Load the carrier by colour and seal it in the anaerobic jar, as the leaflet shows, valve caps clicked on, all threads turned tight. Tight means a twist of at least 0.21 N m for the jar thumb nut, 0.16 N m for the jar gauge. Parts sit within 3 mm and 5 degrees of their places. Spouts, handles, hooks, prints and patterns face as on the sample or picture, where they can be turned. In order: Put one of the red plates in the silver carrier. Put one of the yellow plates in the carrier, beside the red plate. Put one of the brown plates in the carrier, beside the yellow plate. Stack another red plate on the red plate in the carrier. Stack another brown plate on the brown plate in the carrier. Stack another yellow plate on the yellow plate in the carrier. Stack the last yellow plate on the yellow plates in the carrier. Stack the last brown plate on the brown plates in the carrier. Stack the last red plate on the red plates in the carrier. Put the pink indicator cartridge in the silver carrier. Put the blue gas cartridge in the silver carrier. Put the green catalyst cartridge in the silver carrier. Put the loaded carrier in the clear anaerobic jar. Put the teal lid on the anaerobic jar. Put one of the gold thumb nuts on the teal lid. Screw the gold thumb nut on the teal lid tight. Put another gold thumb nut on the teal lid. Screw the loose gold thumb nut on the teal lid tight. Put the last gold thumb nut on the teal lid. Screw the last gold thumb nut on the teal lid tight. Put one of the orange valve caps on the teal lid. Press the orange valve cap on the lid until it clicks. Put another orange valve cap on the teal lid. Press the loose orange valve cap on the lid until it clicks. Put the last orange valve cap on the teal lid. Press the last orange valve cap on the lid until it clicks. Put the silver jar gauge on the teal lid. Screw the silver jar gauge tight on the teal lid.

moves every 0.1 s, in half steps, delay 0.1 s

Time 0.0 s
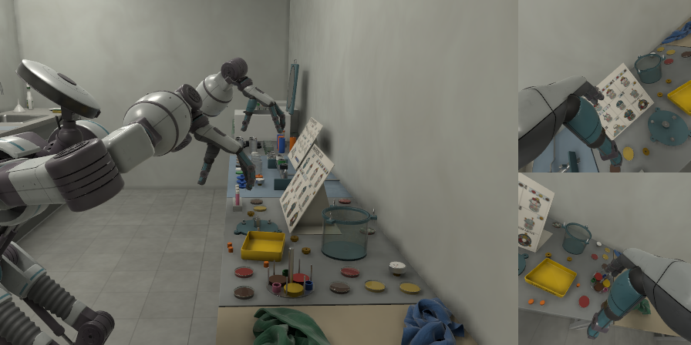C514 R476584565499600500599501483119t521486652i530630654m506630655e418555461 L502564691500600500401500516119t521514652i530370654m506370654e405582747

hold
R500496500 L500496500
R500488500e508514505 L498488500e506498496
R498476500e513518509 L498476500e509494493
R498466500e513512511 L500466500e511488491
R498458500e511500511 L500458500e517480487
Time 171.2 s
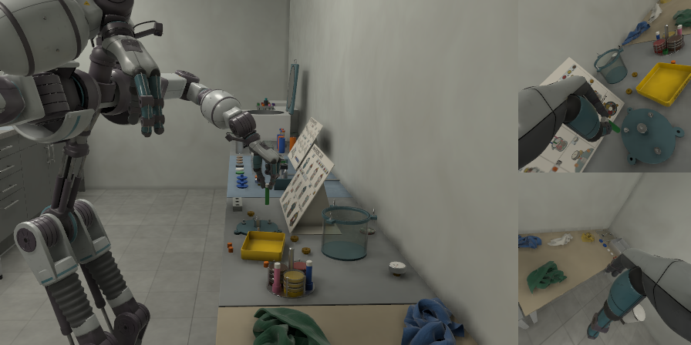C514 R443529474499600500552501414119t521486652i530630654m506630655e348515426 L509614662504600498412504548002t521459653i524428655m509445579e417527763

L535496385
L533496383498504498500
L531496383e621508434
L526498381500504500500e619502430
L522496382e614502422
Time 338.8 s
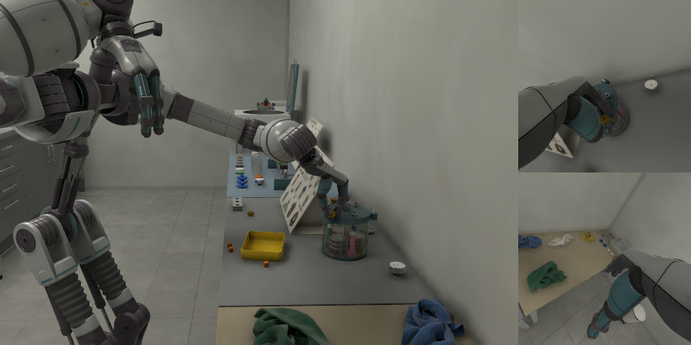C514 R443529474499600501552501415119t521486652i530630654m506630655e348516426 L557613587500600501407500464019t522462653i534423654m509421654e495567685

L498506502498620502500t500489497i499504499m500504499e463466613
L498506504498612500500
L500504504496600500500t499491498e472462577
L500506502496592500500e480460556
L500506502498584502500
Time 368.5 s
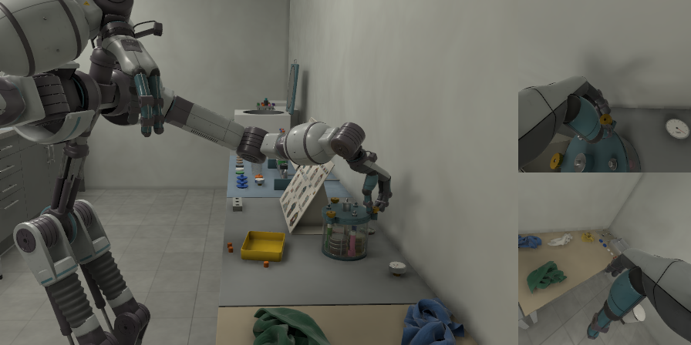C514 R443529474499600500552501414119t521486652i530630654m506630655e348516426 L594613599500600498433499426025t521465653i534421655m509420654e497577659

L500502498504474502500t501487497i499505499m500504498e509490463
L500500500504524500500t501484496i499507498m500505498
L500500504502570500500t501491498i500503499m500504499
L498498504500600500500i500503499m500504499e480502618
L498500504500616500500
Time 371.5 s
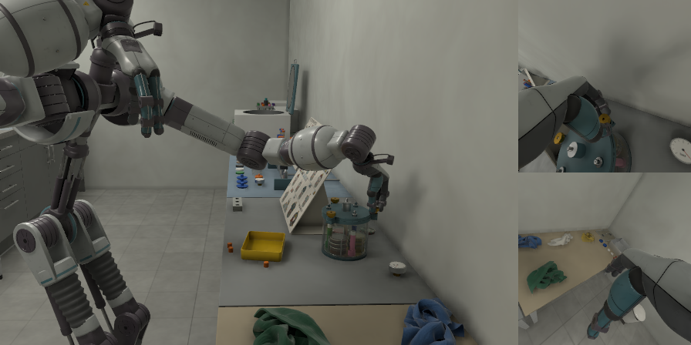C514 R443529474499600501552501415119t521486652i530630654m506630655e348516426 L594613598500600501439501421018t521461653i533424654m508421653e496579656

L500500504498620500500t501490497i500503499m500503499e472496629
L500502504498618500500t501491497m500502499
L500500502498610500500t501491498i500502500e480476598
L500502502496602500500e488470579
L500500502496586500500t500488497i499503499m500503499
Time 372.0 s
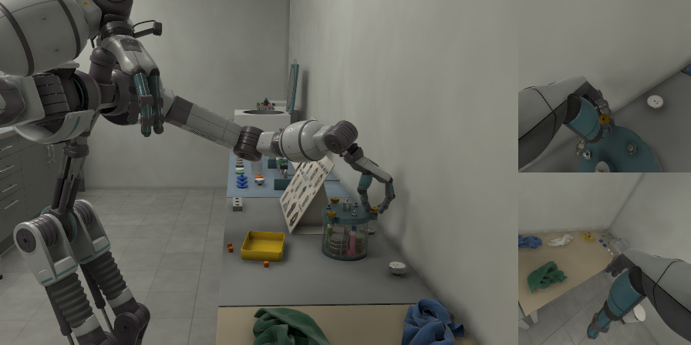C514 R443529474499600501552501414119t521486652i530630654m506630655e348516426 L593613598500600502401500515019t521462653i533423654m508421653e491575687

L502500502496566500500t500491498m500502500
L502500502496520500500t500497499i500502499m500501500
L502500500496472500500t500501500i501500500m500499500
L502500498498434500500i500499500
L502500496500412500500t500501500
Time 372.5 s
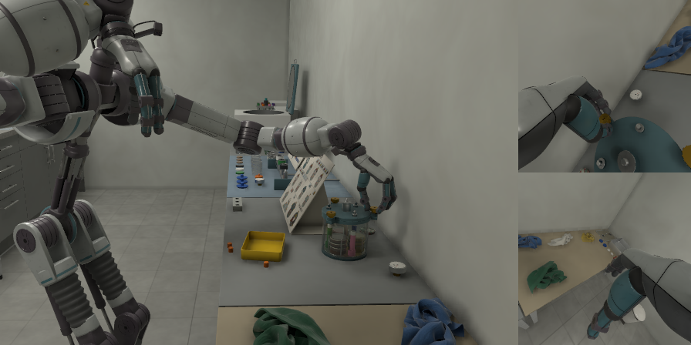C514 R443529474499600500552501414119t521486652i530630654m506630655e348516426 L593613599500600500406500534021t521463653i534423654m508420654e490575689

L502500496500396500500t500501500i499498500m500499500
L502500496502388500500i499500500
L502500496502384500500i500499500
L502500494504384500500t501500500m501498501
L502500494504398500500i501501500m501502501
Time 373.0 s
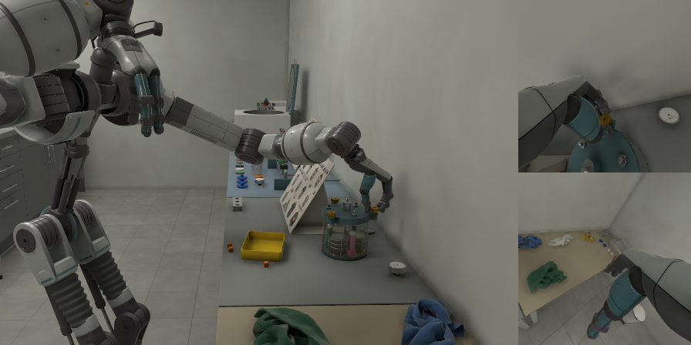C514 R443529474499600500552501414119t521486652i530630654m506630655e349516426 L594613599500600498418499443024t521465653i533421654m508419654e495580664

L500500496504420502500t501497500i500501500m500500501e518482396
L498500500504464502500t501492498i500503499m500502499
L498498500504514500500t501486497i499506499m499505498
L498502502502562500500t501486496i499507498m500507497
L498500504500596500500e483508612
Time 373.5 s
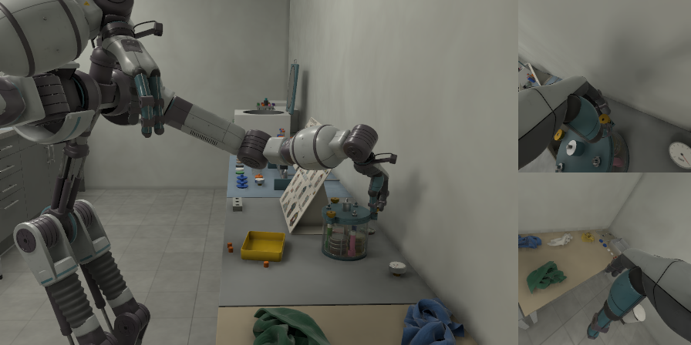C514 R443529474499600501552501414119t521486652i530630654m506630655e348516426 L594613598501600500441500419018t523460652i533423654m509421654e496579657

L498502504500614502500t500488497
L498502504500618500500
L498500504498614500500e475488610
L500500504498608500500t499488497i499504499m499504499e484470596
L500500506498598500500t499490497i499503499
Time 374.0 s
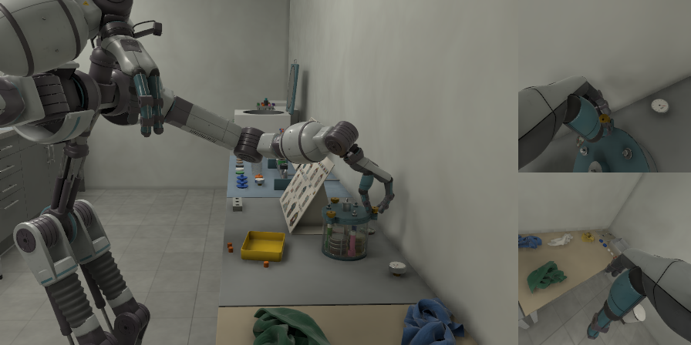C514 R443529474499600501552501414119t521486652i530630654m506630655e348516426 L593613598500600501400500503017t523460653i533424654m509421654e491576685

L502500506496580500500t498491497m500503499e492474547
L504500504496554500500t499494498i500502499m500502499
L504500504496506500500t500499500i500501500m500501500
L502502502498460500500t499500500i500501500m500499500
L502502500498424500500t499500500i500499500e501528466
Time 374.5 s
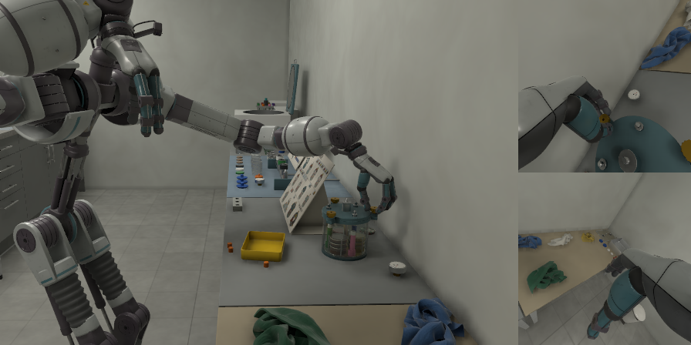C514 R443529474499600501552501414119t521486652i530630654m506630655e348516426 L593613599500600500409500542019t523462653i534423654m509421654e490573690

L502502498500406500500t500501500m500499500
L502500498500394500500i500499500m500499500
L502498496502386500500
L502500496502382500500e528504377
L502500494504386500500t499500500i500499500m500501500
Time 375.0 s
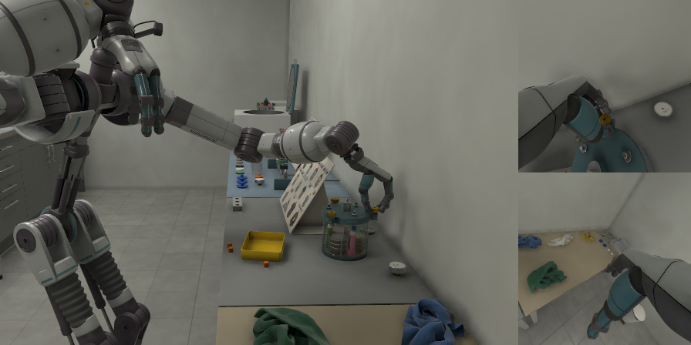C514 R443529474499600500552501414119t521486652i530630654m506630655e349516426 L594613599499600498406499466024t522465653i534422654m509419654e493579675

L502498496504404500500t499499500m501500500
L500500496504430502500t499493498i500502499m500503499
L500500500504480502500t501487497i499505499m500505498
L500498500504530500500t501485496i499506499m499506498e499498534
L498500502502574500500t501488497
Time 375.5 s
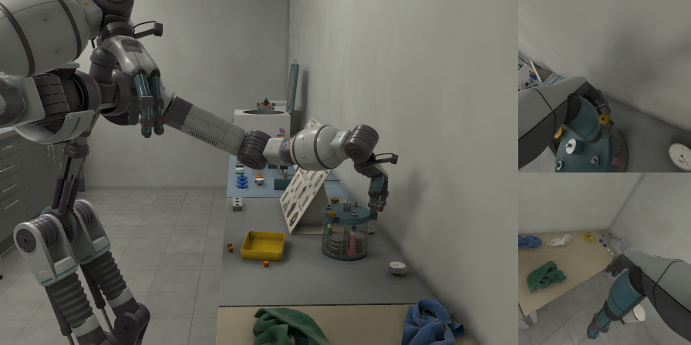C514 R443529473499600501552501414119t521486652i530630654m506630655e348516426 L594613598500600499447500415019t522461652i533423654m509420654e497578655

L498500504500602500500m500506498
L498500504500616500500t500488497i499504499e475498631
L498500504500618500500
L500500504498612500500
L500500504496606500500t499489497m500505498e485470586
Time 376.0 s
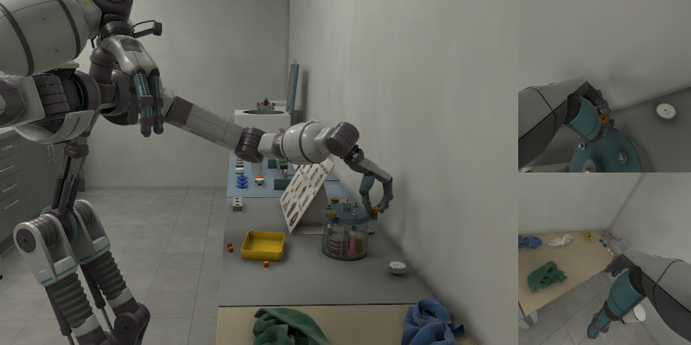C514 R443529474499600501552501414119t521486652i530630654m506630655e348516426 L593613598500600502401500489018t523461653i533424654m509421654e491577682

L502500504496594500500t498490497i500503499m500504498
L502498504496576500500t498491497
Lt499495499i500502500m500502500
L504498500498492500500t500500501i499500500m500500501
L504500500498448500500t500501500m500499500
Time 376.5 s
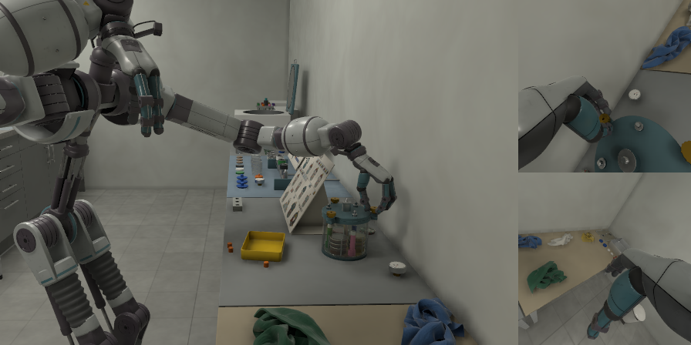C514 R443529474499600501552501414119t521486652i530630654m506630655e348516426 L593613599500600500412500547019t523461653i534423654m509421654e490573690

L502500500500418500500i499499500
L502502498500402500500t500500499m500499499
L502500496500390500500i500499500m500498500
L502500496502384500500m500499500
L502498496504382500500m500501500
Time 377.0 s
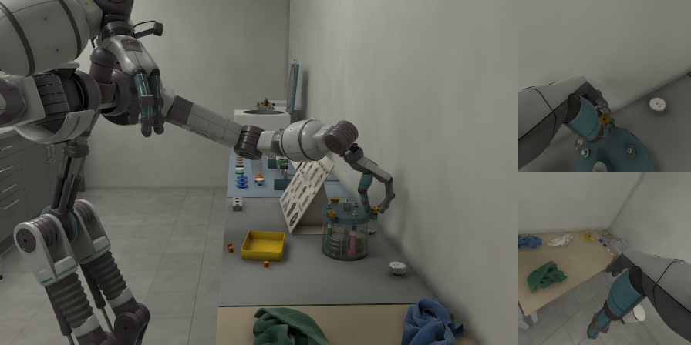C514 R443529474499600500552501414119t521486652i530630654m506630655e348515426 L594613599499600498405499470023t523464653i533421654m509419654e493578674

L502498496504390500500t499501500i501499500
L502500496504410500500t499499500m500499500e523486390
L500502498504444502500t500494499i500503500m500501500
L500500498504496502500t501488498i499506499m500504499
L498498500502544502500t501487496i499506498m500505498
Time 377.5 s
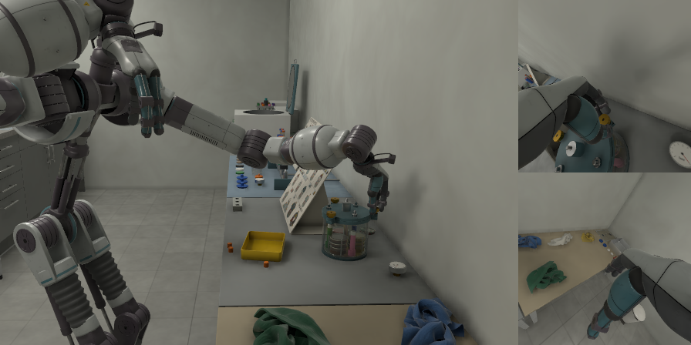C514 R443529474499600500552501414119t521486652i530630654m506630655e349516426 L594613598500600499451499413021t522462653i534422654m509420654e497577653

L498498504500584500500t501491497m500505498
L498498504500606500500t500490497m500505498e478504624
L498498504500618500500
L498498502498618500500t499488497i499504499m500505498
L500498502496610500500e478478598
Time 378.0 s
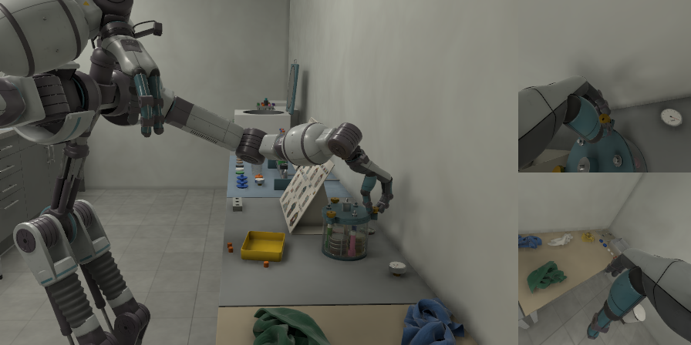C514 R443529474499600501552501414119t521486652i530630654m506630655e348516426 L593614598499600502403500476018t523461652i533424653m509421653e492578679

L500498504496602500500e487464581
L502496504496588498500
L502498502496568498500t499490497i500504499
L504498502496524500500t500496499i500502500m500502500
L504498500496476500500t500501500i500499500m500499500
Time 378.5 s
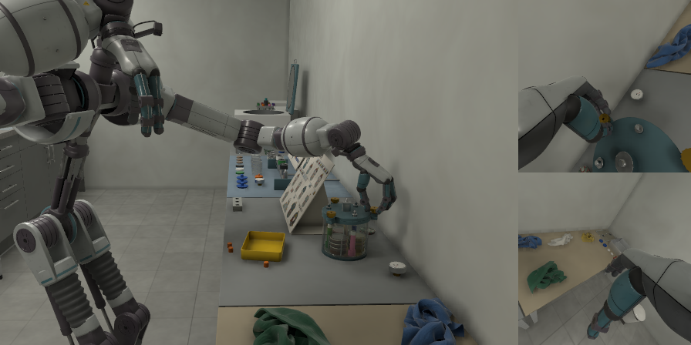C514 R443529474499600501552501414119t521486652i530630654m506630655e348516426 L593613599500600501413500548018t523460652i533424654m509421653e490572691

L502498498498434500500e497538462
L502500498500406500500i500499500m500499500e498554432
L502500498500390500500t500500499i499499500m500498500
L504500498502382500500t500499500i499500500m500499500
L502500496502382500500m500501500
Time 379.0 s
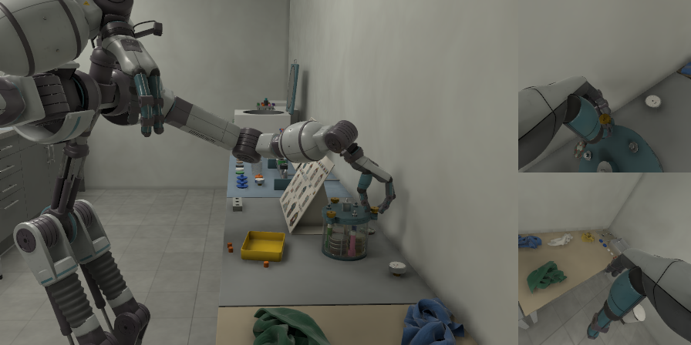C514 R443529474499600500552501414119t521486652i530630654m506630655e348516426 L594613599499600498402499480023t522464652i533422654m509419653e492582674

L502500496504382500500t499502501i501498501m500499501e529494367
L502500496504398500500i501500501m500502501
L500498496504422500500t500497499m501500500
L500500498504454502500t501489498i500504499m500504499
L498500500504480502500t501484496i499507498m500506498
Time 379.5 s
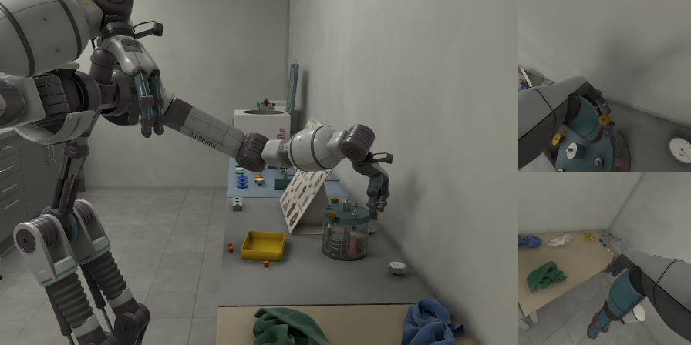C514 R443529474499600500552501414119t521486652i530630654m506630655e349516426 L594613598501600499451499413023t522464653i534422655m509420654e496580649

Lt501486497i499506498m499507498
hold
Lt500489498
L500498502500516500500t500491498i499504499m500506498
L498498502500540500500t500492498i500503499m500504498
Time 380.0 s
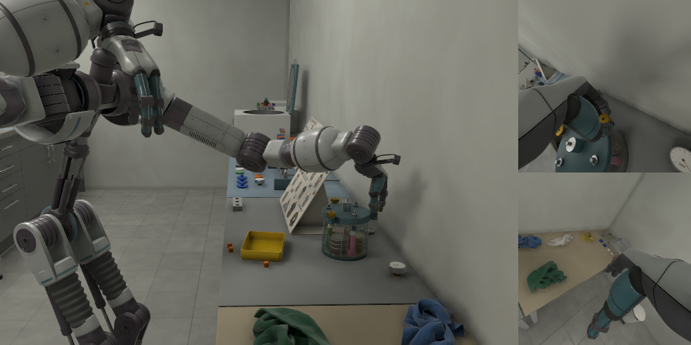C514 R443529474499600501552501414119t521486652i530630654m506630655e348516426 L594613598500600500454500411018t522460653i533424654m509420654e496580649

L498500504500572500500t500495499i500502500m500503499e487512591
L498500504498598500500t499497499i500501500m500502499
L498500504498614500500t499498499i499500500m500501500e475502631
L498500504498618500500t499498499i500499500
L498500504498614500500
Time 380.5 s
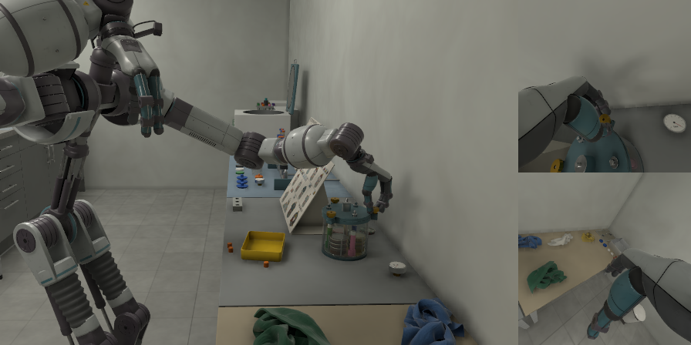C514 R443529474499600501552501415119t521486652i530630654m506630655e348516426 L594613598500600501406500466020t522462653i533423654m509421654e492581675

L498500504498606500500t498497499e483478592
L500500504496594500500t498495499i500502499m500502499e492466573
L500500504496578500500t498494499i499503499m500503499
L502498504496550500500t499496499i500502499m500502499
L502500502496502500500t500499500i500500501m500501500
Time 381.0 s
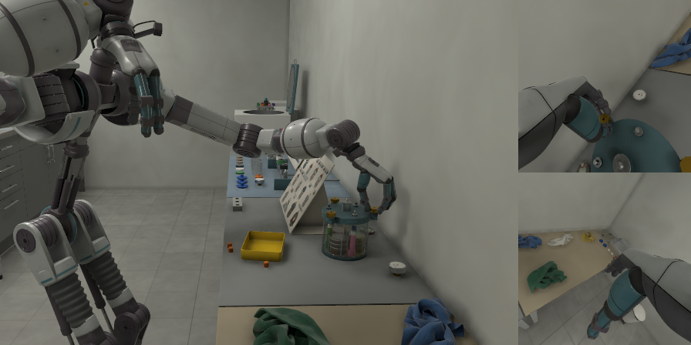C514 R443529474499600501552501414119t521486652i530630654m506630655e348516426 L593613599500600501411499546019t522461653i533423654m509421654e490575689

L502500500496454500500t500501500i500499500m500499500
L500500498498420500500t500501500i500498500e501530460
L500500498500400500500t500501500m500498500
L502500496500388500500t500502500i500498500m500498500
L502500496502384500500e525510392
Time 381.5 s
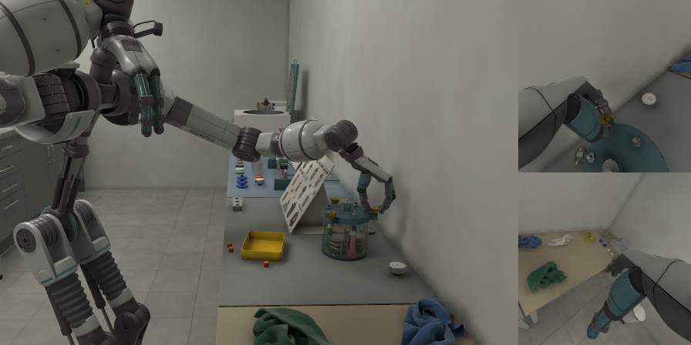C514 R443529474499600500552501414119t521486652i530630654m506630655e348516426 L593613599499600499400499492023t522463653i534420654m509419654e491581678

L502500494502382500500
L502498496504388500500t499497500i500502500m500502500
L500500496504408502500t499498500i500501500m500501500e523482386
L500500496504438502500t500494498i500502499m500502499
L500498500504490500500t501489497i499504499m500504498
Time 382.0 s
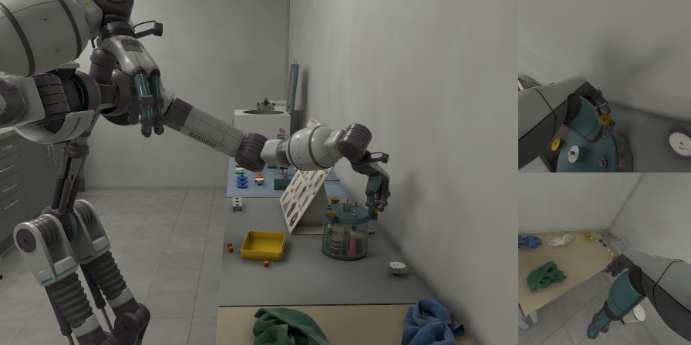C514 R443529474499600500552501414119t521486652i530630654m506630655e348516426 L594613598500600498446499416024t521464653i534421654m509419654e496580651

L498500502504538500500t501485496i499506498m500506498
L498500504502580500500t501488497
L498500504500606500500t500488497e480506622
L498500504500618500500i499505499m499506498
L498500504498618500500
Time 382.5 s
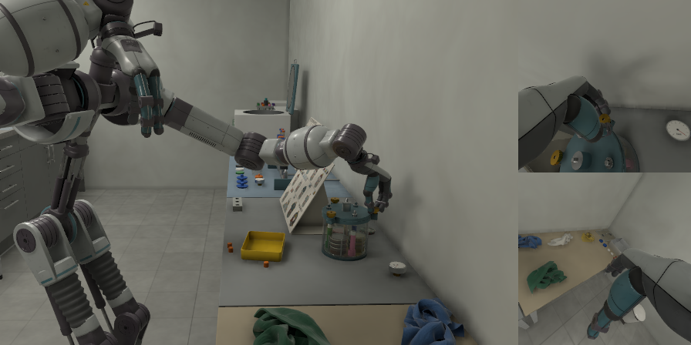C514 R443529474499600501552501414119t521486652i530630654m506630655e348516426 L594613598500600501411500455018t522460653i533423654m509421654e492581672

L500500504498610500500e480482600
L500500504498602500500i500504499m500505498e489466585
L500500504496588500500
L502498504496572500500t499491497i500503499m500504498
L502500502496530500500t500496499i499502500m500502500
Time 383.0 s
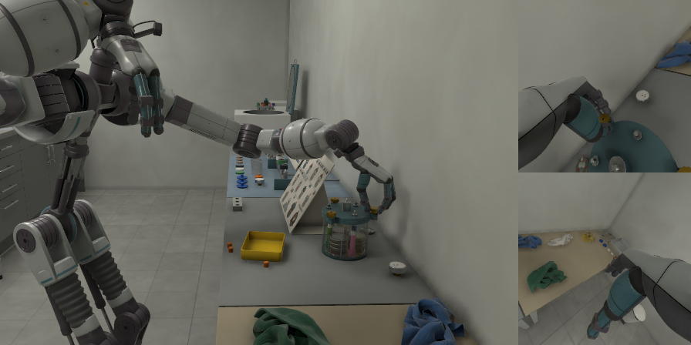C514 R443529474499600501552501414119t521486652i530630654m506630655e348516426 L593613599500600501408500540018t522460653i534423654m509421654e490575689

L502500502496482500500t499500500i499500500m499500500
L502500500498440500500t500501500i500499500m500499500
L502500498500414500500
L502500498500398500500t500501500i500499500m500499500
L502500496500390500500t500502500i500498500m500498500
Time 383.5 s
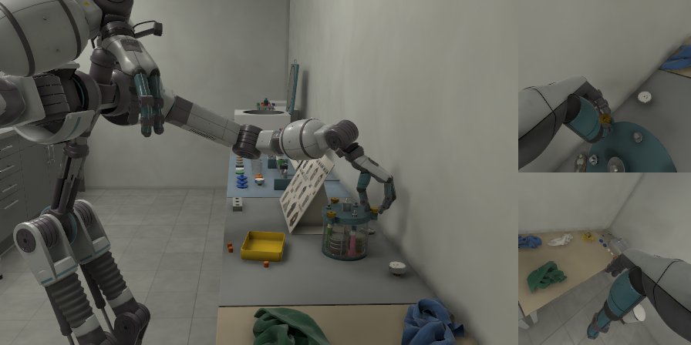C514 R443529474499600500552501414119t521486652i530630654m506630655e348516426 L593613599499600499400500505022t522463653i534421654m508420654e491579682

L502500496502384500500t501500500i499500500m500499500
L502498494504382500500m500501500
L502498494504392500500t500500501i500502500m501502500
L500500496504414502500t499498500i501499500m501499500e519482392
L500500498504454502500t500493499i500501500m500501500
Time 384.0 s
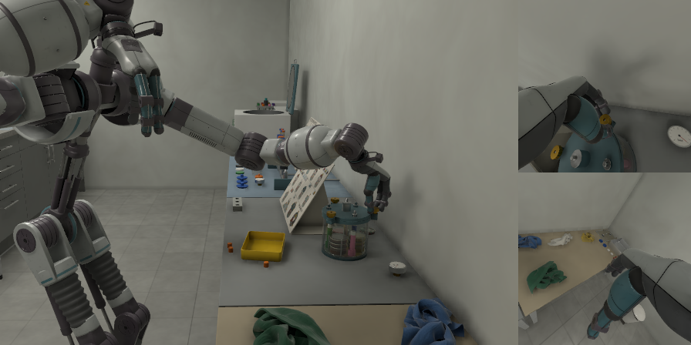C514 R443529474499600500552501414119t521486652i530630654m506630655e349516426 L594613598501600498440499420024t522465654i533421654m509420654e496580653

L500498500504506502500t501486497i499505499m500505499
L498500502502554500500t501485496i499507498m500507498
L498500504500590500500m500506498e483510608
L498500504500610500500t500488496
L498498504500618500500t500490497i500504499
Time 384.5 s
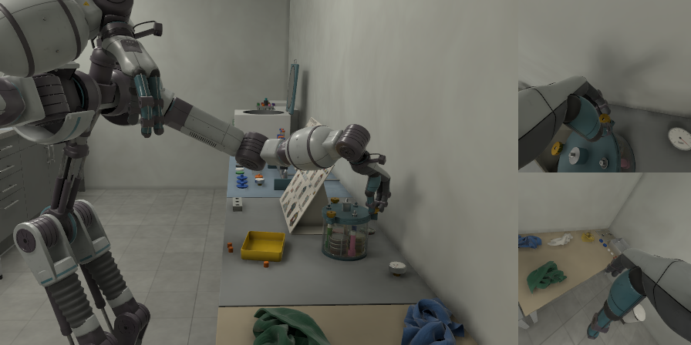C514 R443529474499600501552501414119t521486652i530630654m506630655e348516426 L594613598500600500418500442018t522461653i533423654m509421654e494581668

L498500504498616500500m500504499e475490614
L500498504498608500500e482474600
L500498504496600500500t499490498e488466577
L500498504496584500500t499491498i499503500
L502498502496562500500t499493498i499502500m500503499
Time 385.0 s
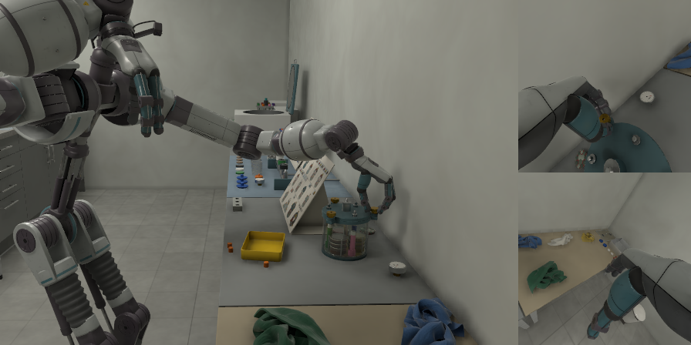C514 R443529474499600501552501414119t521486652i530630654m506630655e348516426 L593613599500600502405499532019t523461653i534423654m509421654e490575689

L502500502496516500500t500498499i500501499m500501499
L502500500496468500500t500500499i500500499m500499500
L502500500498430500500t500500499i500499500e500526470
L500498498500408500500t500501500i500499500m500499500
L502500496500396500500i500499500m500499500
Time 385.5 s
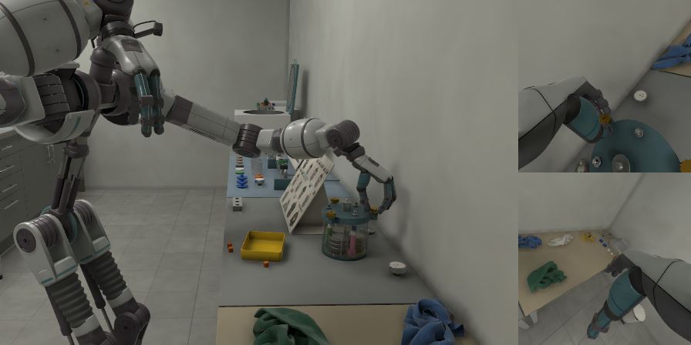C514 R443529474499600500552501414119t521486652i530630654m506630655e348516426 L593613599499600499402499518022t522463653i534421654m509420654e490579684

L502498494502388500500i500499500
L502500496502384500500e528504381
L502498496504382500500t499500500i500498501
L502498496504398500500t499500500
L500500496504422502500t500495499i499501500m499502500
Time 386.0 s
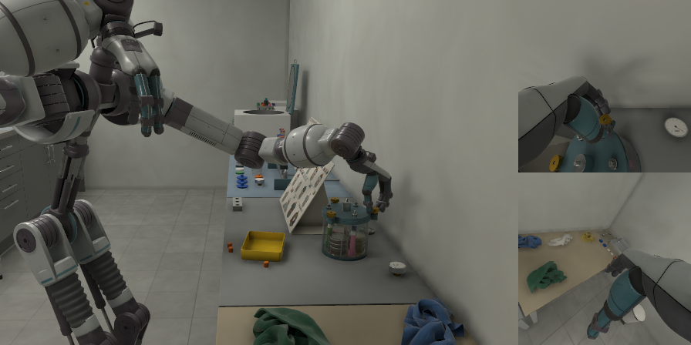C514 R443529474499600500552501414119t521486652i530630654m506630655e348515426 L594613599500600498432499427025t521465653i534419655m509419654e495581657

L500500498504470502500t501490498i499505499m499505499e511486459
L498500500504520502500t502485496i499507498m499507498
L498500502502566500500
L498500504500598500500t500487496i499505498m500506497e481510614
L498500504500614500500
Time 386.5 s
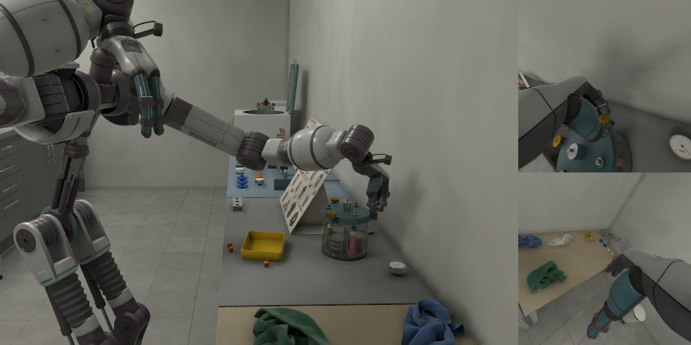C514 R443529474499600501552501414119t521486652i530630654m506630655e348516426 L594613598500600500434500425018t523461652i533422654m508421654e495580657

L498498504500618500500
L500498504498614500500m500505498e477486608
L500498504496606500500e484468594
L500498504496596500500
L502498504496580500500
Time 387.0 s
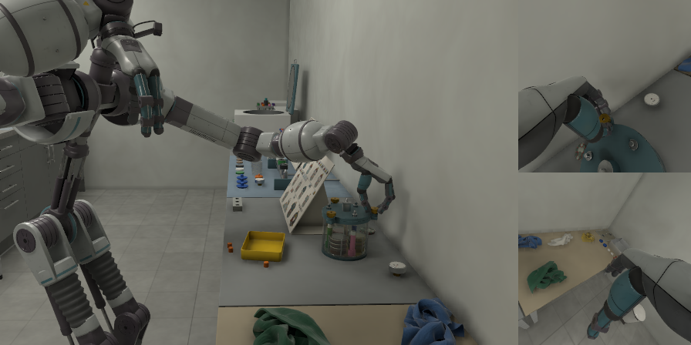C514 R443529474499600501552501414119t521486652i530630654m506630655e348516426 L593613599500600502402499522018t523460652i533422654m508422653e490576688

L502498502496550498500t499493498i500503499m500503499e498486522
L504498500496500498500t500499500i500501500m500501500
L502498500498454500500t500501500i500499500m500499500e501516486
L502498498498422502500
L502500498500404500500t500500499i500499500m500499500
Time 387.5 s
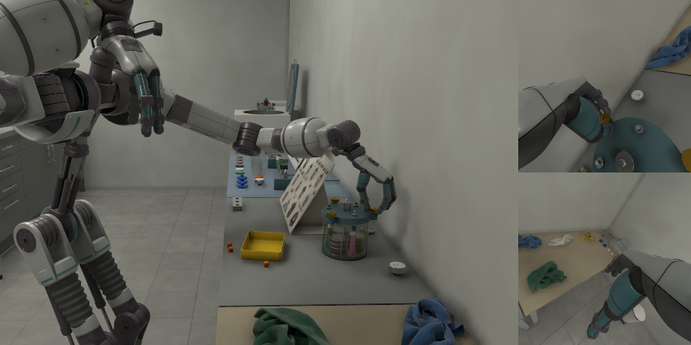C514 R443529474499600500552501414119t521486652i530630654m506630655e348516426 L593613599500600500406500535021t523462653i534421654m508421654e490575689

L504498496500392500500t500501500i500499500m500499500
L502498496502386500500t500499500i499500500m500501500
L502498496502382500500i500501500m500501500
L502498494504386500500t499502501i500499501m501500501e527492367
L502500496504406500500i501502501m501502501
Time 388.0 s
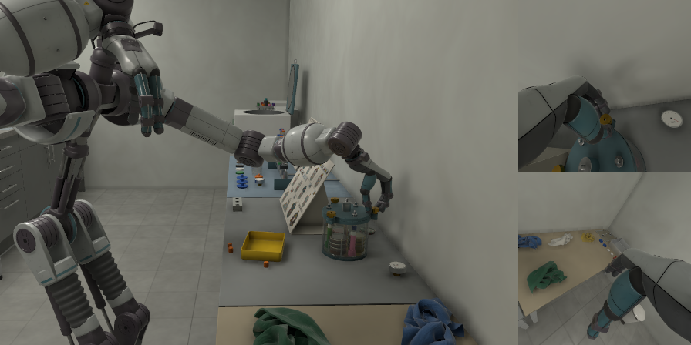C514 R443529474499600500552501414119t521486652i530630654m506630655e349516426 L594613599500600498422498437023t523464653i533421654m508421654e495581661

L500498496504430502500t499496499i500499500m500501499
L498502498504460502500t500489498i500503499m500505498
Lt501483496i499506498m499507497
Lt501488497i499505499
L500498502t501492498m500506498
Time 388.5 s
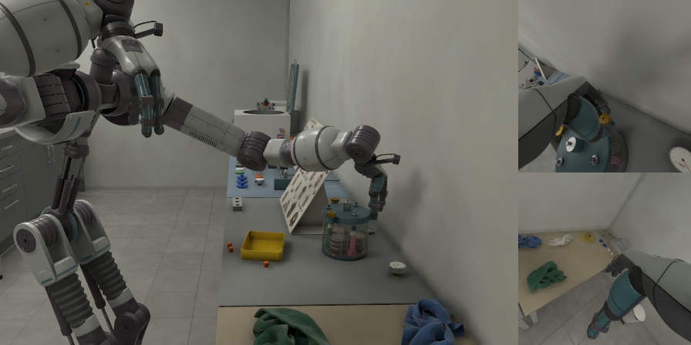C514 R443529474499600500552501414119t521486652i530630654m506630655e348516426 L594613598500600500455500410019t521461653i533422654m509422654e497579649

Li500503499m500505499
Lt501493498m500504499
L500498502t500493499i500502500
L502496502t500494499m500503499
Lt500495499i499501500
L500498502m500502499
Lt500495499i500500499
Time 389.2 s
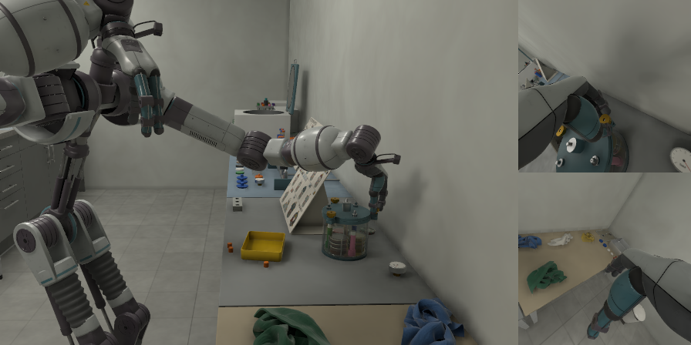C514 R443529474499600501552501414119t521486652i530630654m506630655e348516426 L594613598500600500455500411020t521462653i533422654m509422654e497578649

Lt500496499i500499500m500501499
L500498502500512500500t500498499
L502500504500534500500t500497499
L502502504500564500500t500496499i500501500e489510581
L500502504500594500500t500492498i500502499m500502499
L498502504498612500500t500489497i500503499m500503499
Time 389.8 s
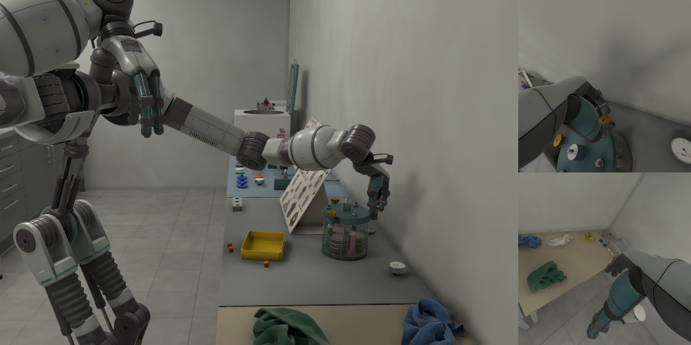C514 R443529474499600501552501414119t521486652i530630654m506630655e348516426 L594613598500600501430501429021t522463653i533422654m509422654e495580663

L498502504498618500500e472496629
L498500504498614500500t499488497i500502500m500504499
L500500504498606500500t499487497i500503500e482472596
L500500506496598500500i499503499m500505499
L502500506496582500500t498489497
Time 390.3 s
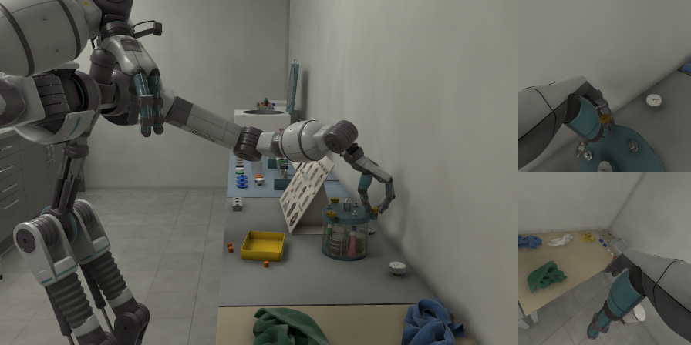C514 R443529474499600501552501414119t521486652i530630654m506630655e348516426 L594613599500600502402500519018t524461653i534423654m509422654e490576687

L502500504496558500500t498494498i500502499m500503499e496484526
L504500504496510500500t499499499i500501500m500501499
L502500502496462500500t500501500i500500501m500499500
L502500500498424500500e497540458
L502502498500404500500t500501500i500499500m500498500
